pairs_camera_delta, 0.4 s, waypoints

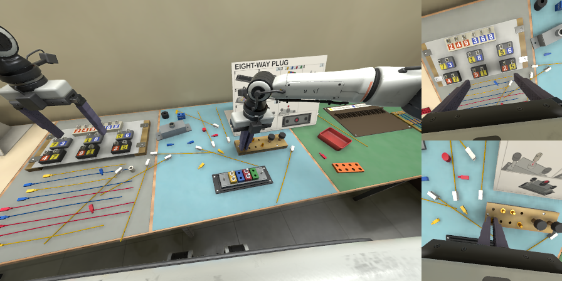R 133 24 567, 0 64 77, 98 -14 12, 8. L -432 -28 466, 0 65 76, 100 -8 6, 128. Base. Head -6 50. Camera 485, 0 -65 -76

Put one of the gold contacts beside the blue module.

R: position x=+0 y=-7 z=-10 rotation rx=+0.0 ry=+0.0 rz=+0.0 grip=-7 | L: position x=+0 y=+0 z=+0 | head pan=+0.1 tilt=+0.0
